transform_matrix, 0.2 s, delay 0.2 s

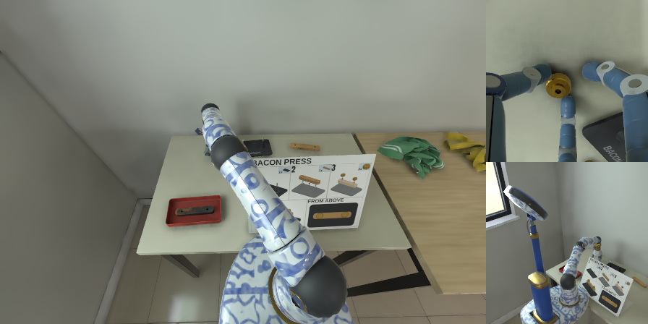R 636 268 876, 2 0 -100, 56 -83 1, 39, tips 0 -27 145, 24 14 148, -24 15 147. Base. Head -1 52. Camera 15 150 1596, 62 -1 -79, -1 -100 0
matrix: 0.826 0.564 0.018 0.636 0.564 -0.826 -0.003 0.268 0.013 0.013 -1.000 0.876; gripper: 0.039; thumb: 0.000 -0.027 0.145; index: 0.024 0.014 0.148; middle: -0.024 0.015 0.147
base: 0.000 0.000 0.000
head: -0.014 0.904

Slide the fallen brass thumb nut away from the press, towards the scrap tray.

matrix: 0.826 0.564 0.017 0.636 0.564 -0.826 -0.003 0.268 0.013 0.012 -1.000 0.876; gripper: 0.041; thumb: 0.000 -0.029 0.146; index: 0.025 0.015 0.147; middle: -0.024 0.013 0.147
head: -0.016 0.903
